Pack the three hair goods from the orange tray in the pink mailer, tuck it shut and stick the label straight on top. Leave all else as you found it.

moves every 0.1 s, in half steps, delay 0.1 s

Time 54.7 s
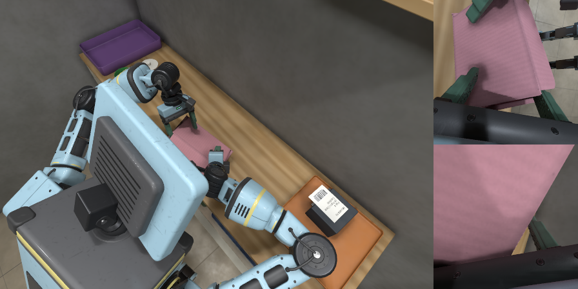C559 R500696358508567574500426567063e556656271 L468676370520591464422493438084e386658389

R477502516483508480500 L489536508491492480500
R475504517483508480500 L489536508491492480500
R475506517483508480500 L489538508489492481500
R475506517483508480500 L490538507488494479500
R477508516486508480500e447466557 L492536506489494481500
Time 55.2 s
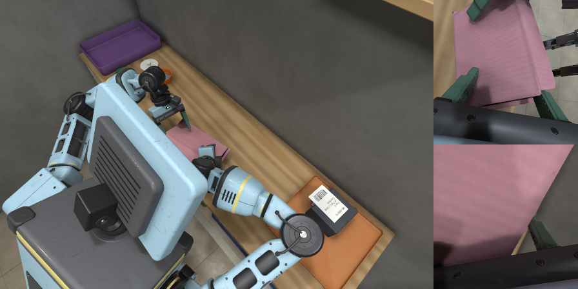C559 R496696360519572567488434574062e548650282 L461683374534583456422499438083e371669390

R479508515487508482500e446468552 L493534505490494483500
R480508514488508484500e451480549 L497530502491492484500
R482508513490508485500 L500526500492492486500
R485508510492508489500 L505518497495494489500
L508512494495494493500
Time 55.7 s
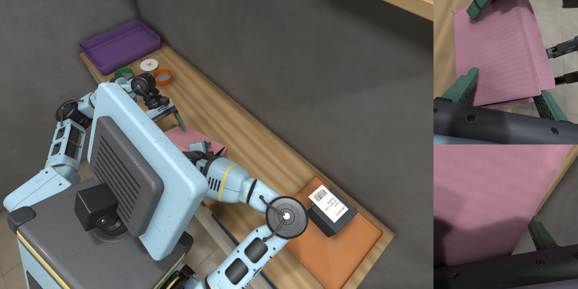C559 R492697362529574561480443579062e541646289 L456690377544574450422505438083e361676388

R490506507495510496500
L511508495
hold
L513508494500494497500
R493506507
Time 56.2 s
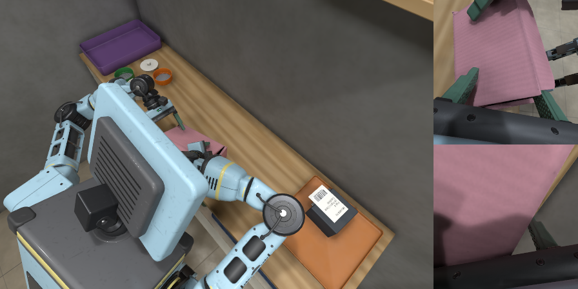C559 R492697362530573561479443579062e540646289 L456691377545573449422505438083e361676388

L514508495500496497500
R496506508495512496500 L516508498500498497500
R499506508495516496500 L521508502500500497500
R503506508493520497500 L526508506500504497500
R505506507493522497507 L532508507499506498500
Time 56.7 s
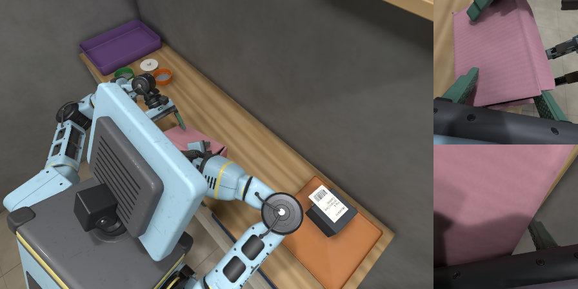C559 R492697363532573560483442580062e540646290 L457691379543573447419505442083e364677389

R507506507493524497500 L534508510499508498500
R507506507493524497500 L536508509500508497500
R507506507493526497500 L536508509500510497500
R507506507493526497500 L536508509500510497500
R507506507493526497500 L536508509502508499500
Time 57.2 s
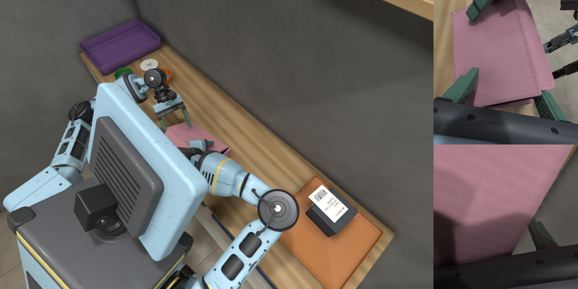C559 R495697363540573555494442581062e537646292 L462691384535572440411505454083e376676390

R506506508493524497500 L533508506502506499500
R506506508493522497500 L530506504500504497500
R503506508493518500500 L526506499500502497500
R500506507493516500500 L521506495
hold
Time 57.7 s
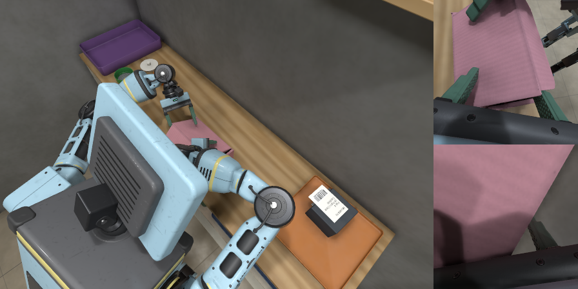C559 R497697364545573551501442582062e536645294 L466691387530573438408505462083e384675390

R499506506
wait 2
R506500498494508499500 L511506492499496498500
R512494489 L508504494500498500500
R519486479497504500500 L503502498e493496500
R524482471500502503500 L497502502502498499500e491494501
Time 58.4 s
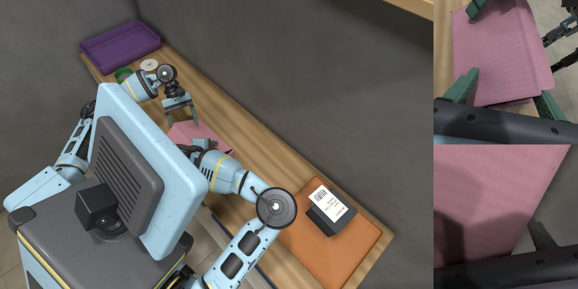C559 R499696361545574551503442582060e538645291 L467691386529573438408504462082e385675390

R526480460502504513500 L496500505
R527478452505508524500
R523480452506510530500
R512490472
hold
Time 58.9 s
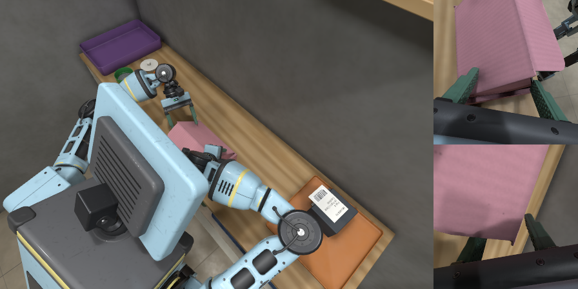C559 R505691351534579551517441579059e549646278 L466690387530573438408505461083e384674390

L500502500500500500497
L500502500500500500490
L500502500500500500505
L500502500498500501509
L500502500
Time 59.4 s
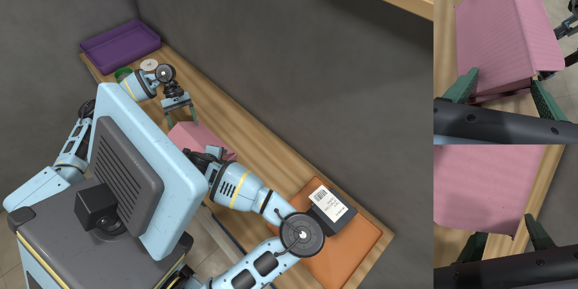C559 R505691351534579551517441579059e549646279 L466691387530572438408505461083e384674390

hold
R501498487502506516460 L500500500
R502496464508516546460 L498500501
R498498460511522561460 L499500498
R488506472510520556464
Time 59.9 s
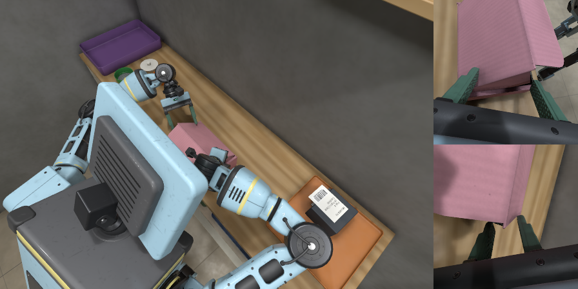C559 R505691346518584552540446574022e555651270 L466691387530572438408505461082e384674390

R477512485507516549500
R474512491508516546500
R475512493508516546500e519534465
R477512492508516546500 L500500500
R477510492508516546500
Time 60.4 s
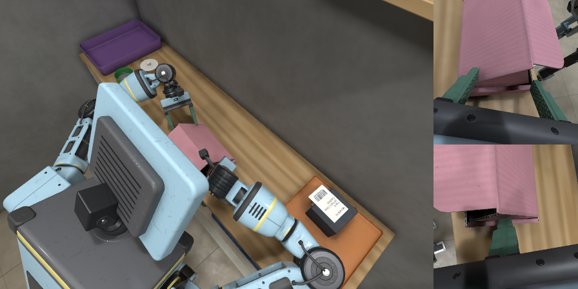C559 R499694343490581558571465562000e561661260 L466691387530572438408505461082e384674390

R476508497509516547500
R476508505508516546500
R478508513509514545500
R480508517508512539500
R486506512505510528500
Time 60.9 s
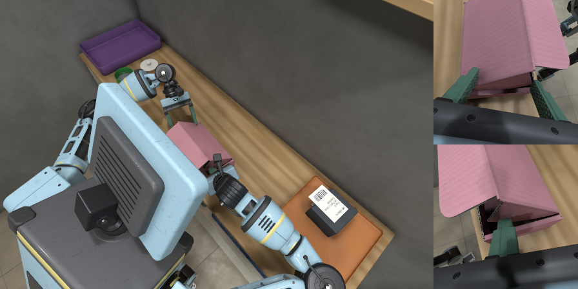C559 R493696344467568566587494549000e563673253 L466690387530572438408505461082e384674390

R493504507503506518500
R496502505
R500500503
hold
hold
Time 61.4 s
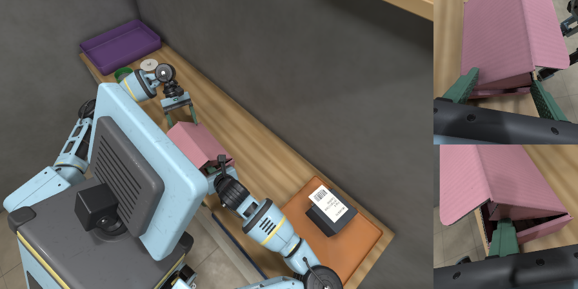C559 R492696345464564568588500547000e564675253 L466690387530572438408505461082e384674390

hold
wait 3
R504504495500506500500e501494494 L497498500498496501500
R505510489500512500500 L496496501495492503500
R504516488500514500500 L494494502493490505500
R505520489500512500500 L493494505493490505500
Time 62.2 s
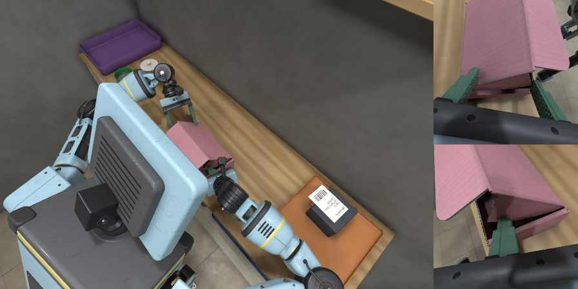C559 R493698343469564570591500541000e564675251 L465690387532571437410502457082e382674390

R503520493
R500518497 L498498501
R500514500
hold
hold
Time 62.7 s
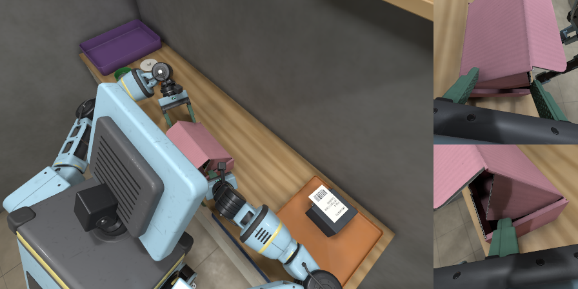C559 R493700342471563572593500538000e564677250 L465689388532571437411500455082e381674390

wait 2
L509500491
L516498481
L522496475500498500500
L524494476500494500500
L529484492496484498500
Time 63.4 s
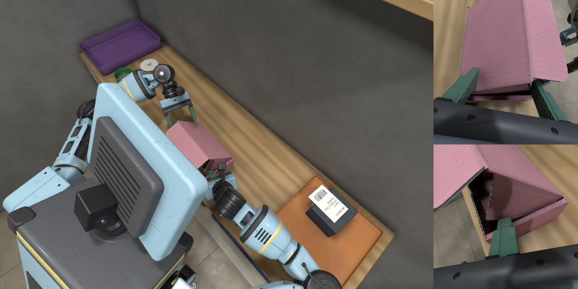C559 R493700342471563572593500538000e564677250 L468688384533571437411500454082e383674390

L528472512492472496500
L527464528490464492500
L527464535490460492500
L529466541491458491500
L527468542492458489500
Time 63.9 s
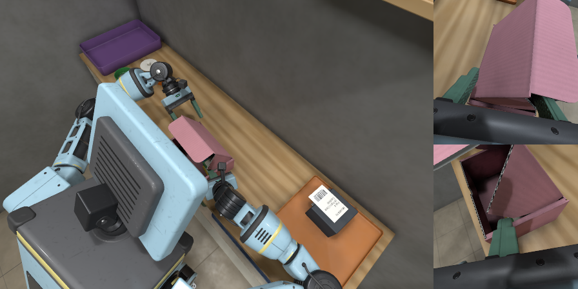C559 R493700342471563572593500538000e564677250 L475680389553564445428500430082e380673390

L527472542492458489500
L527476542493458490500e476490500
L532478541493462490500
L532478541496470491500
L538484540498480494500
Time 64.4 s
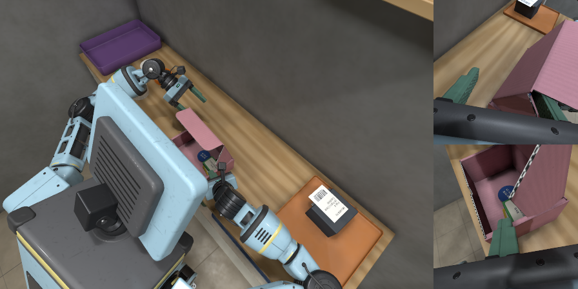C559 R493700342471563572593500538000e564677250 L482673400576555465458500409082e376672390

L541488537499488498500
L545492537
L547496535
L547502535
L546506534
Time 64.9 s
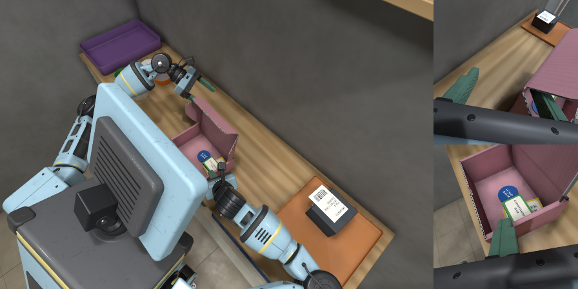C559 R493700342471563572593500538000e564677250 L494671409579553470464500407082e390669390

L538508530
L529508521
L516506513
L506504505
hold
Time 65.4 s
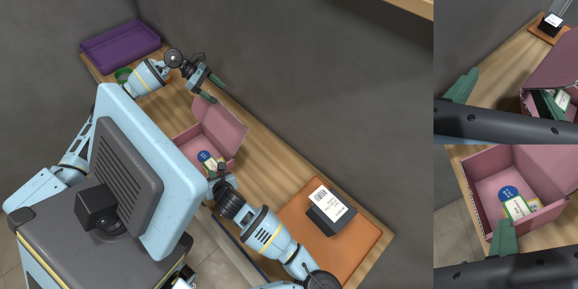C559 R493700342471563572593500538000e564677250 L501672415579553470465500406082e400667388

hold
hold
hold
L502504503
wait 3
R499500498490498497540 L499498498
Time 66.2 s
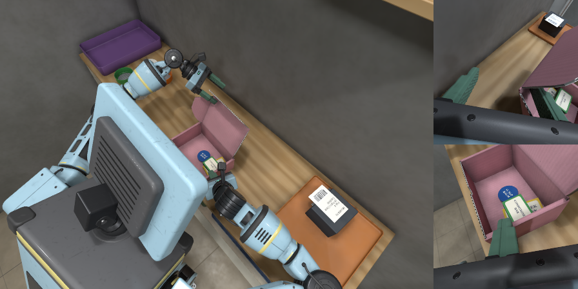C559 R493700342471563572593500538000e564677250 L501672415579553470465500406082e400667388

R500490500484496492540 L494496495
R497480510476492487540 L490494492
R494476516470488482540 L490494490
R493484525467486481530
R491494533465486481500e467450585
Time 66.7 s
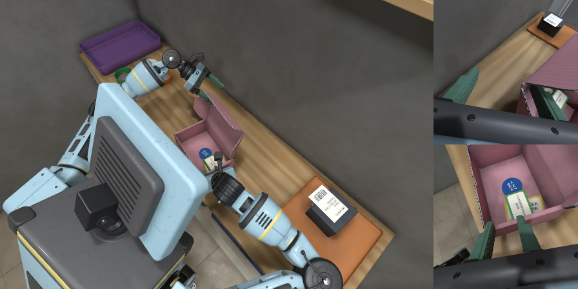C559 R492696344474578557590498544049e561667263 L499671413579553470465500406082e396668388

R491500536465486481500
R491500533467486481500 L500500500
R493502532470488482500
R496508530471490484500
R507522527475490486500
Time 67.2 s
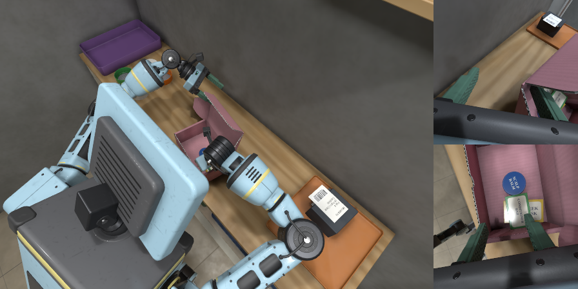C559 R490696353484595527583498556058e549658284 L499671413579553470465500406082e396668388

R517536525479492488500
R518538519486494490500
R515530511490496492500
R509514506495498496500
R504506502
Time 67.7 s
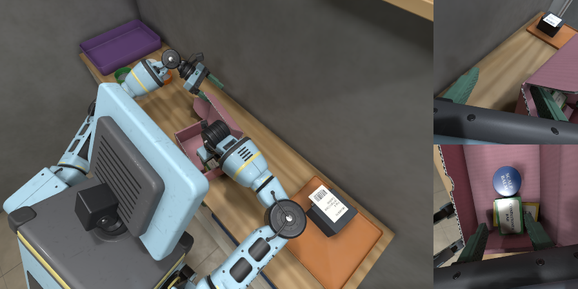C559 R494704358491599511579500561058e544660290 L499671413579553470465500406082e396668388

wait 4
L500500500
hold
hold
R501512504500508500500
R499524508500514500500
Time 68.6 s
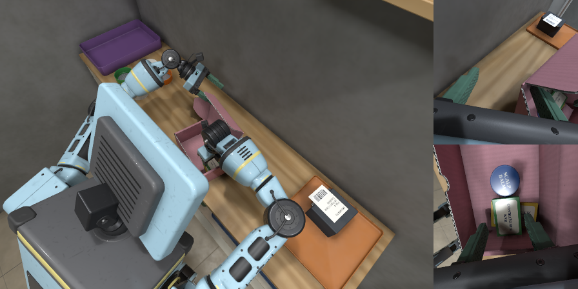C559 R494705358491599511580500560058e544660291 L499671413579553470465500406082e396668388

R499536508500516500500 L500500500
R500540507500514500500
R501542504500508500500
R500538503 L500500500
R500530500
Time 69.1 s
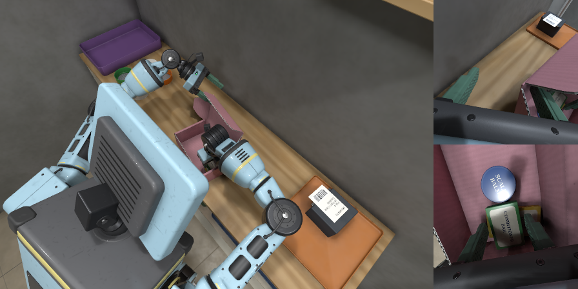C559 R494715360493599512586500551058e543665292 L499671413579553470465500406082e396668389

R500522500
R500512500
R500506500
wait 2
R500506500500500500489
hold
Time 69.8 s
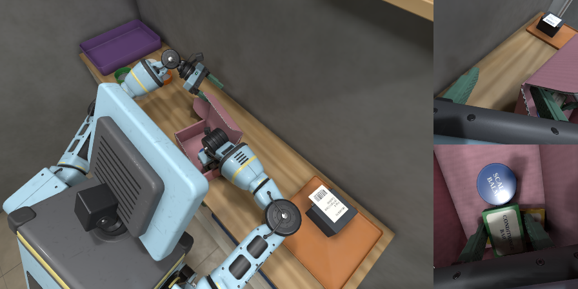C559 R494718360493599512586500551057e543666292 L499671413579553470465500406082e396668389

hold
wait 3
R500508503
R496508508
R490508514
R485508520
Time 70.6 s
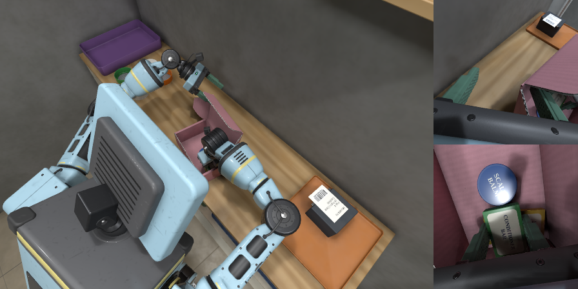C559 R493718361493599512586500551049e542666293 L499671413579553470465500406082e396668389

R483508524
R483508524
R485508520
R487508516
R491508511e488494511
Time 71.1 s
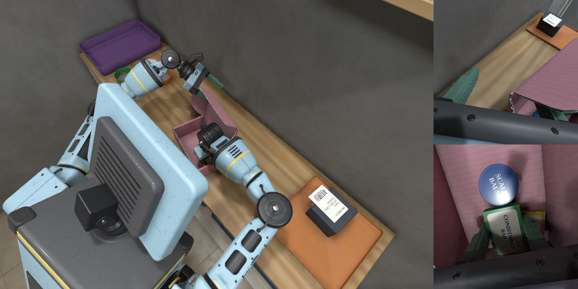C559 R489718367493599512586500551049e538666297 L499671413579553470465500406082e396668389

Re495494503
hold
hold
hold
L488496504
L476490507
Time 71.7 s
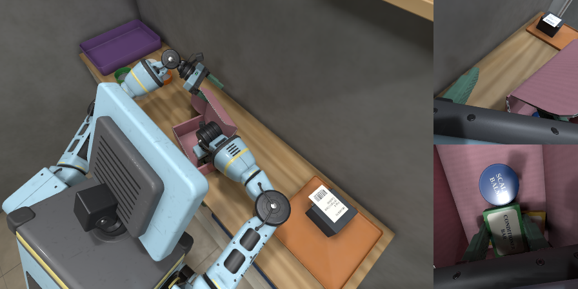C559 R489718367493599512586500551049e537665298 L499671413579553470465500406082e395667389

L464484511
L458482510502500499500
L448480512506504498500
L440480515510508498478
L435486512519514496500
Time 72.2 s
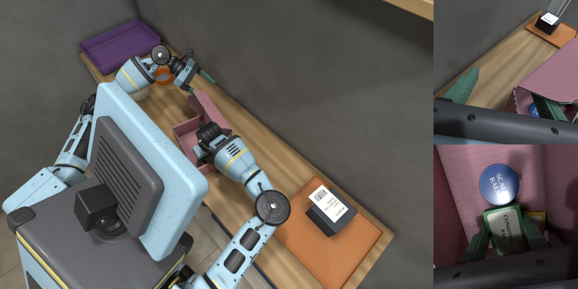C559 R489718367493599512586500551049e537665298 L487666415579554471463503407082e385667390

L432496504528522495500
L438510495534526493500
L448520485537526493500
L453524482537526493500
L453524482537528493500
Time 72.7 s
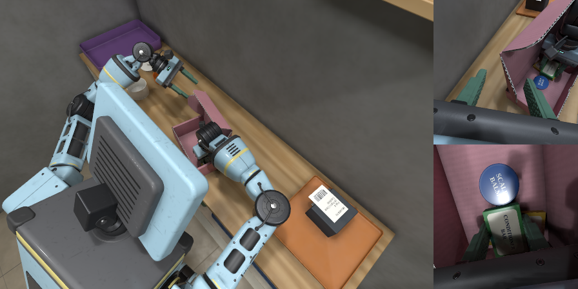C559 R489718367493599512586500551049e537665298 L471668414576558472447531421060e371670390

L454526483539528492500
L456526482539528492500
L455524481537528493500
L457526481538528495500e451506490
L469530480537528493500
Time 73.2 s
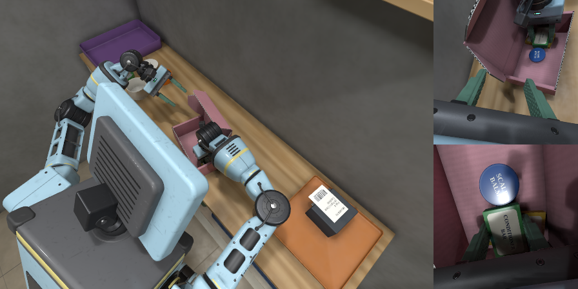C559 R489718367493599512586500551049e537665298 L459674408573563475433558453060e358674388

L485532479537528493500
L507536475537526493500
L526540472537526493500
L537542469537526493500
L538542471534524493500
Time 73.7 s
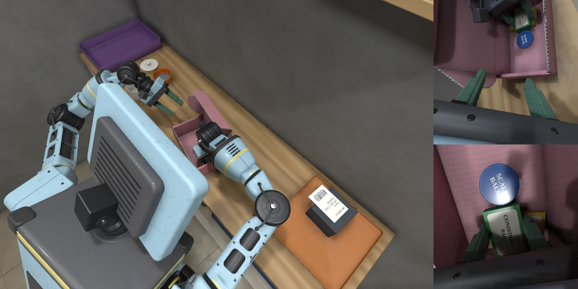C559 R489718367493599512586500551049e537665298 L460684402571567480431572494060e356678387

L529544479525518494500
L518544487517512496500
L508538494509506499500
L503530500
L500518503
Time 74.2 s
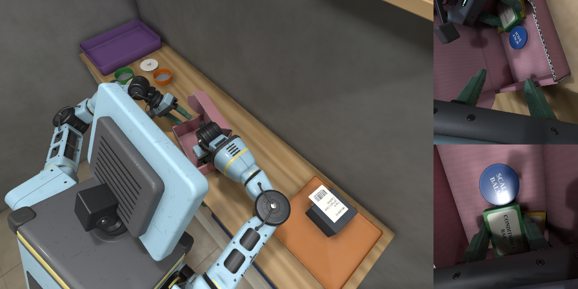C559 R489718367493599512586500551049e537665298 L465694397571568484434573516060e356682387

hold
hold
R500506503 L500514500498498501500
R497506507500496500500 L497516500498496501500
R495506511500494500500 L495516496498494501500
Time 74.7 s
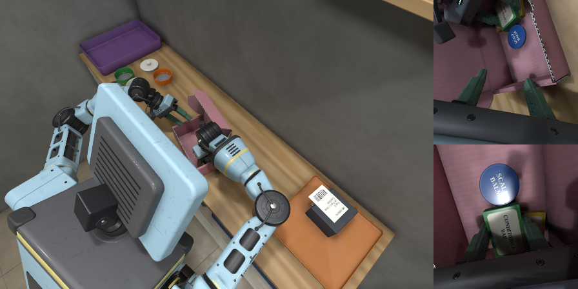C559 R489718367493599512585500552049e537665298 L465694397572567485434574516059e356682386

R492506513500492500500 L491516494497492502500
R489506515500488500500 L486516490496488505500
R487506516500488500500 L485514489495488503500
R484506516500488500500 L488514486497488502500
R484506516500488500500 L489514488497488502500
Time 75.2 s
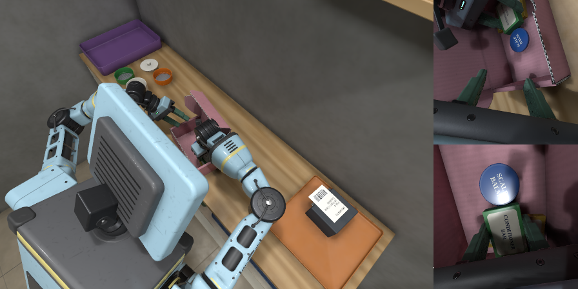C559 R486718371492599511580500560049e533666301 L462694396573567493433574510059e351682385

R486506515500488500500 L491514487495488503500
R489506512500490500500 L491514487494490502500
R491506509500492500500 L494514487494494502500
R492506506500494500500 L496514491495496503500
hold
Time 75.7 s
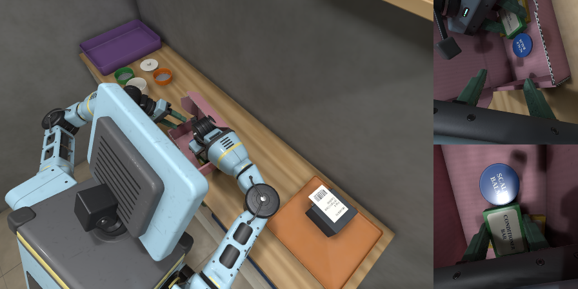C559 R483718373491599510575500567049e530666303 L460694394574568498432574504059e348681384

hold
hold
R501500502500500500512
R502496499
hold
R500494500 L499514496
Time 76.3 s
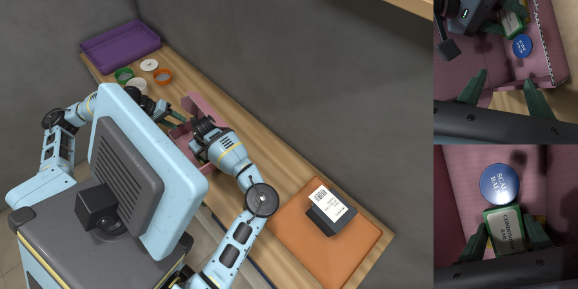C559 R483717373491599510574500567061e531666303 L460694394574568498432573504059e348681384

R500484500
R497468500502500499500
R491448491504500492500
R487430482511500485500
R485420469515500477500
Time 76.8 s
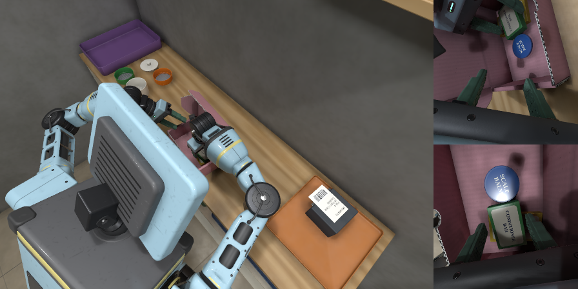C559 R482709372495599513574495567061e530659302 L460694394573568498432573504059e348681384

R489420454519500472500
R504436433517498476500
R522454416513496481500 L499512496
R533464408510496483500 L496498498e494492499
R532466407511496485500 L489482505497498502500e494484499
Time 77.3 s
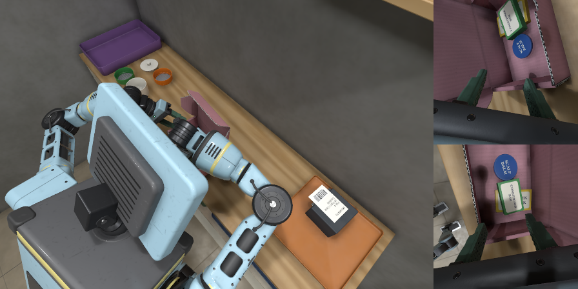C559 R484690352516594530569468565061e538645291 L460694394573568498432573504060e348680384

R532464407511498485500 L472464537497492500500
R537464413512498482528 L457454567497486500500
R554462452514496478500 L448456586498482501500
R574462497516496474500e524478447 L456460590500480500530
R579466540516496474500 L499460579500476500500
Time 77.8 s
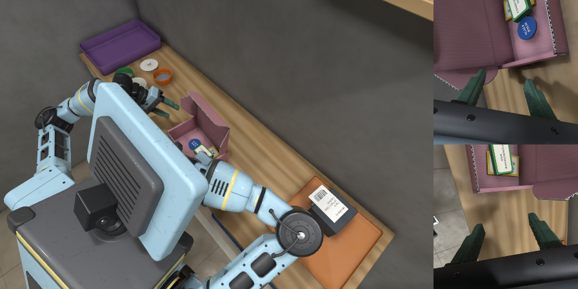C559 R495681336529586542560449562084e547637275 L450685408573568505432573496060e343676383

R579470567517496476500 L545456564500470500500
R574476577515498480500 L580460541500470500500
R571478573515498480500 L592466526501472502500e589470525
R553482558513498484500 L578474514501478502500
R534488537508498490500 L551480506502486499500
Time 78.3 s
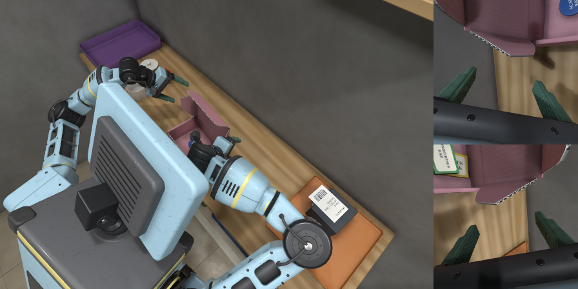C559 R515674353544571554546430554089e549639274 L465674422569569522435573479090e363670389

R515494518504500495500 L524490503502492499500
L508498501
hold
hold
R495500513e493492507 L508502490
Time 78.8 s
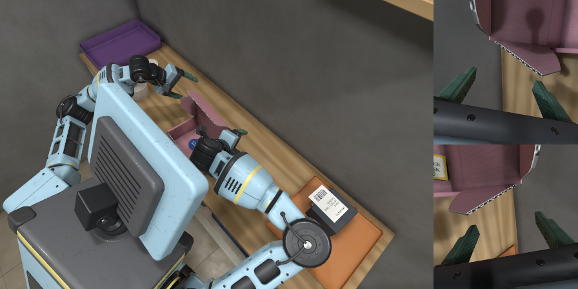C559 R518673357547568556544427553089e549639274 L470673422568568526436573476090e366669390

R487500526500498500500 L517502478
R475500530 L517502466
R466502529500496500500 L513502459500502500500
R464500525500486500500 L510498459500514500500
R467500523500474500500 L511498463500528500500
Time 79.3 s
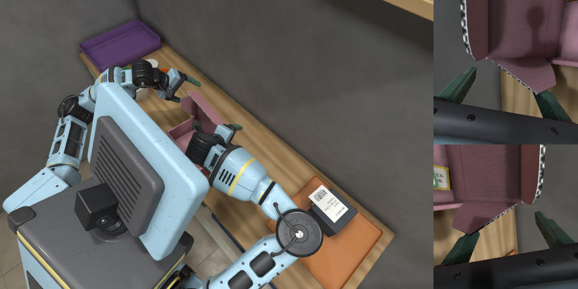C559 R512673363545568557542427554089e544638280 L473673415569568525436573477090e368669390

R475500523502466499500 L513500466499534498500
R479500522501464502500 L514500471499536498500
R482500520501462502500 L514500475500538500500
R484500519500464500500 L514502478500536500500
R486500515500470500500 L511502480498528501500
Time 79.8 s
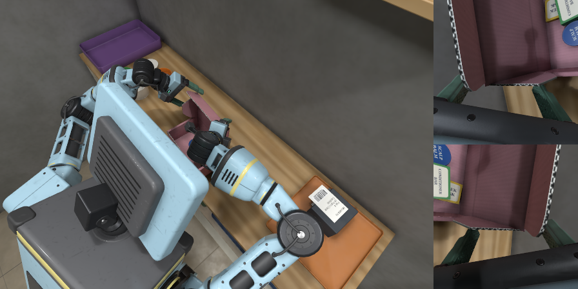C559 R506673369525568569523427564089e548642278 L477673407573568502432573499090e371671390

R489500512501478502500 L508500487498520501500
R495500506501488502500 L504498492500512500500
R497500502
hold
hold
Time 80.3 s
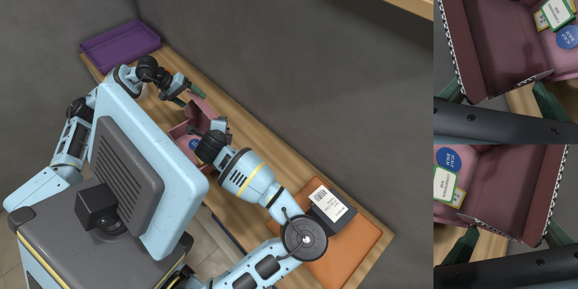C559 R504673371515568571515427567089e549644277 L478673404572568492432573508090e373672390

R494506492500500500470 L489506498499500498470
R486514480 L477512495
R479520473e503496493 L467518491
R476530470 L465520485
R472528474 L466522480
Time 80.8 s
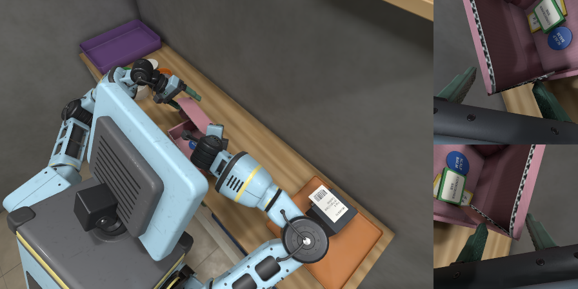C559 R500676366515568572514427566060e549643276 L472676402573568492433573508090e366674389

R467528477 L468524476
R463530479497500500500 L470524475500500503500
R466530480496500501500 L471528476499500506500
R469530477492500503500 L469532480500500507497
R474532477490502502500 L467534484500500510500
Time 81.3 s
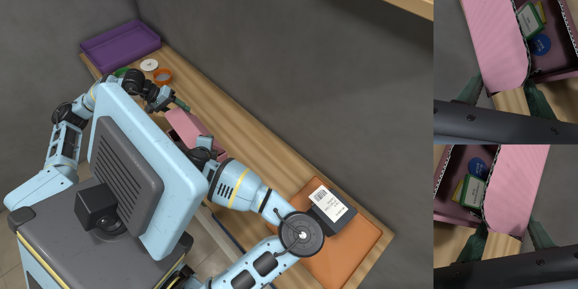C559 R491683360515570569515429569059e548645280 L464683396571570493430571508058e356677387

R481528477491500501500 L470530492500500510500
R489524478492500503500 L476524497501500509500
R497514485 L487514499
hold
L498500501498502501503
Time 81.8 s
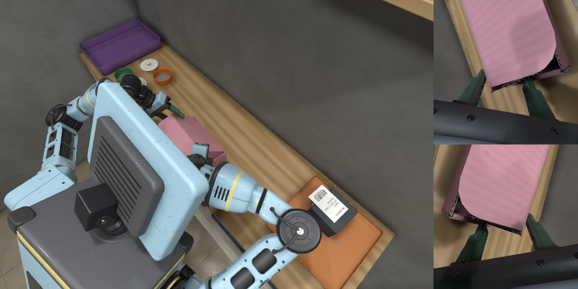C559 R488688355514574565516433572060e547646281 L459688395567574493426567508058e352677386

hold
L500500500500500500500
L500500500
hold
hold
hold
